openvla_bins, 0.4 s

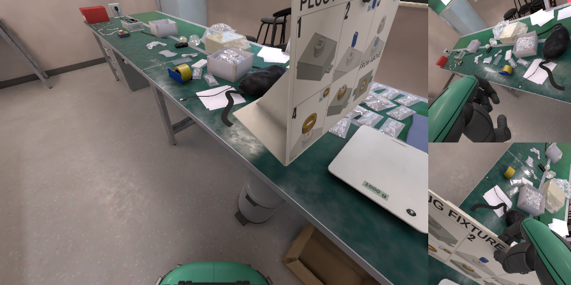R 271 -261 267, 18 79 58, -59 -39 71, 0, tips 14 47 122, 21 59 125, 6 58 124, -11 43 55, -22 42 51. L -132 -290 143, 0 65 76, 0 76 -65, 11, tips 18 -28 107, 18 -65 107, 6 -43 74, -10 -40 66, -21 -39 60. Base. Head 0 35. Camera 390, 0 -65 -76

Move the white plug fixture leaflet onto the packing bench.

112 155 169 128 124 123 0 128 128 128 128 128 128 128 128 128 128 128 128 128 128 128 128 128 128 128 128 128 31 128 128 128 128 128 128 128 128 128 128 128 128 128 128 128 128 128 128 128 128
